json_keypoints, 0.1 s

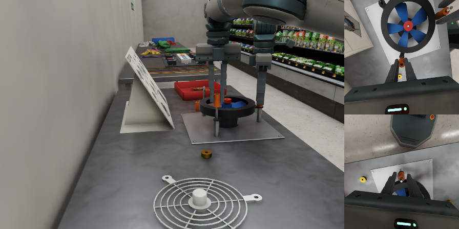R 459 -55 911, 0 0 -100, -5 100 0, 38. L 589 109 955, 0 0 -100, -98 -19 0, 20. Camera 469 959 1189, 29 -90 -32, -96 -29 -3
{"right": {"points": [458.5, -55.1, 1031.2, 460.3, -83.5, 911.1, 457.5, -25.9, 911.3]}, "left": {"points": [588.8, 109.6, 1075.0, 569.4, 105.7, 955.0, 608.3, 113.0, 955.0]}}

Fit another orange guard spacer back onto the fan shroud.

{"right": {"points": [458.6, -55.4, 1041.4, 460.5, -83.8, 921.3, 457.6, -26.1, 921.5]}, "left": {"points": [588.6, 109.8, 1074.8, 578.8, 107.9, 954.8, 598.4, 111.6, 954.8]}}
